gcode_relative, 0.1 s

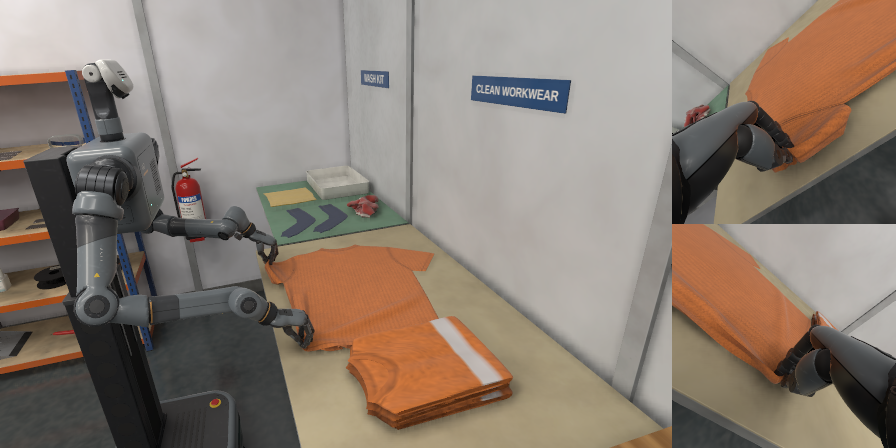R 510 -312 26, 20 1 -98, 98 6 20, 0, tips 7 43 122, 23 46 123, 6 59 128, -13 48 121. L 450 171 55, 0 0 -100, -100 -5 0, 0, tips 15 -40 124, 24 -53 125, 6 -52 125, -13 -48 121. Base. Camera 444 -1310 791, 17 91 -38, 98 -21 -6

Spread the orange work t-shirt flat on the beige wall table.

T1 G91 G1 X-2.3 Y0.2 Z-0.3
T2 G91 G1 X-2.7 Y0.2 Z-0.6
